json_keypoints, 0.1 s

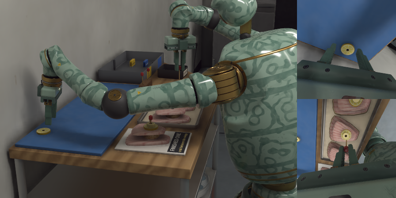R 418 -23 171, 1 0 -100, -67 -74 0, 12. L 669 425 62, 11 6 -99, -53 85 0, 57. Base. Camera -384 1405 601, 52 -79 -32, -84 -55 -1
{"right": {"points": [417.6, -22.9, 291.2, 429.3, -11.2, 171.3, 407.6, -35.0, 171.2]}, "left": {"points": [656.1, 417.9, 181.3, 648.9, 458.2, 62.1, 689.7, 392.6, 62.5]}, "base": [0.0, 0.0, 0.000]}

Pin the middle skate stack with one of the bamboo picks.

{"right": {"points": [418.0, -22.9, 291.2, 428.7, -12.2, 171.2, 408.9, -33.9, 171.1]}, "left": {"points": [673.1, 435.5, 179.2, 667.2, 477.5, 60.5, 708.3, 412.2, 60.4]}}
